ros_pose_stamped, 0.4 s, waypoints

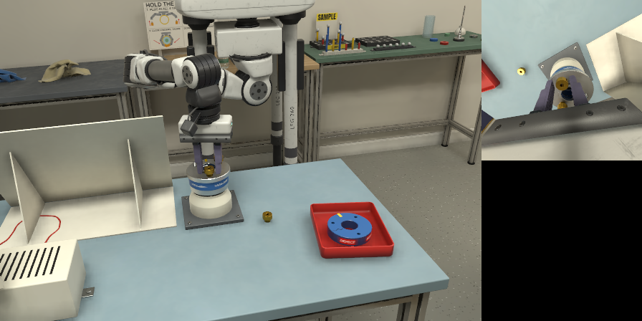R 687 -155 139, -1 0 -100, -19 -98 0, 31. Base. Camera 1557 -156 588, -89 7 -45, 10 99 -4
pose: {position: {x: 0.6870, y: -0.1552, z: 0.1389}, orientation: {x: 0.995, y: -0.095, z: -0.005, w: 0.001}}
gripper: {position: 0.0306}
base: {forward: 0.0000, left: 0.0000, turn_left: 0.000}

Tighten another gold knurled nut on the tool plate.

pose: {position: {x: 0.6869, y: -0.1557, z: 0.1386}, orientation: {x: 0.935, y: 0.354, z: -0.003, w: 0.001}}
